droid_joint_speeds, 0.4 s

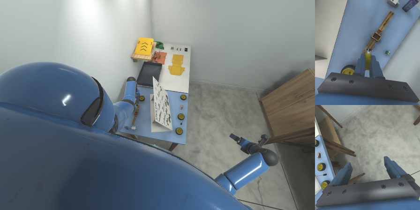R joints 29 0 106 23 -81 153, 512 -361 993, 54 13 -83, 2 -99 -14, 94. L joints 37 30 48 1 -96 7, 440 483 878, -24 -20 -95, -69 72 2, 17. Torso joints 824. Base. Camera 89 35 1734, 43 26 -86, 52 -86 0

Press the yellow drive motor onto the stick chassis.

[-0.01, 0.01, -0.01, -0.01, 0.00, 0.01, 0.00, 0.07, -0.17, 0.12, -0.27, 0.02, -0.92, 1.00, 0.000, 0.000, 0.000, 0.000]
